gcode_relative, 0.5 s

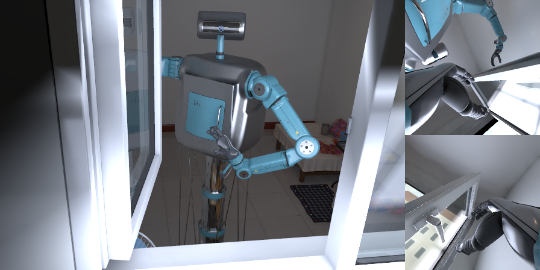R 547 -138 1788, 43 90 -7, -2 9 100, 75, tips 15 2 124, 21 92 125, 4 92 125. L 294 177 1454, 89 3 46, 34 62 -71, 70, tips 15 -4 124, 21 -89 126, 4 -89 125. Camera 1508 992 2120, -75 -53 -40, -59 80 4

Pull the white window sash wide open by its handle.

T1 G91 G1 X-9.7 Y-36.8 Z6.4 A0.0 B0.0 C-4.9 S75.6
T2 G91 G1 X0.0 Y-0.1 Z0.0 A0.0 B0.0 C0.0 S70.6
